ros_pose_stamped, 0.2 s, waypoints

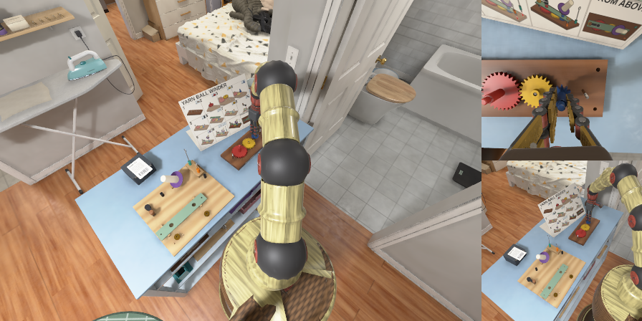R 548 -467 90, -1 1 -100, 12 -99 -1, 15. Base. Camera 31 137 967, 41 -38 -83, -68 -73 0
pose: {position: {x: 0.5484, y: -0.4668, z: 0.0902}, orientation: {x: -0.998, y: -0.062, z: 0.002, w: 0.005}}
gripper: {position: 0.0153}
base: {forward: 0.0000, left: 0.0000, turn_left: 0.000}

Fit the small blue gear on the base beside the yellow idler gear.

pose: {position: {x: 0.5481, y: -0.4678, z: 0.0852}, orientation: {x: -0.998, y: -0.062, z: 0.003, w: 0.002}}
gripper: {position: 0.0085}
